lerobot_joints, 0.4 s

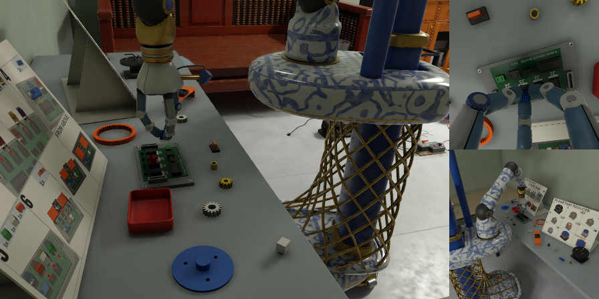R joints -26 46 24 94 -22 46 0, 417 343 80, -3 -1 -100, 49 87 -2, 10, tips 0 -11 147, 14 8 146, -10 7 146. Torso joints 505. Base. Camera 290 1082 427, 0 -89 -46, -100 -1 3
{"j1.pos": -26.2, "j2.pos": 45.7, "j3.pos": 24.1, "j4.pos": 94.5, "j5.pos": -22.3, "j6.pos": 46.3, "j7.pos": -0.4, "grip.pos": 7, "thumb_x.pos": 0.0, "thumb_y.pos": -11.4, "thumb_z.pos": 146.6, "index_x.pos": 13.6, "index_y.pos": 7.7, "index_z.pos": 146.3, "middle_x.pos": -10.4, "middle_y.pos": 6.9, "middle_z.pos": 146.2, "t1.pos": 505.0, "forward.pos": 0.0, "left.pos": 0.0, "turn_left.pos": 0.0}

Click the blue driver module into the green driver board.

{"j1.pos": -28.4, "j2.pos": 55.6, "j3.pos": 29.1, "j4.pos": 80.8, "j5.pos": -28.7, "j6.pos": 52.2, "j7.pos": -14.6, "grip.pos": 0, "thumb_x.pos": 0.0, "thumb_y.pos": -5.0, "thumb_z.pos": 143.8, "index_x.pos": 4.7, "index_y.pos": 2.3, "index_z.pos": 141.5, "middle_x.pos": -3.0, "middle_y.pos": 2.5, "middle_z.pos": 142.3, "t1.pos": 503.4, "forward.pos": 0.0, "left.pos": 0.0, "turn_left.pos": 0.0}
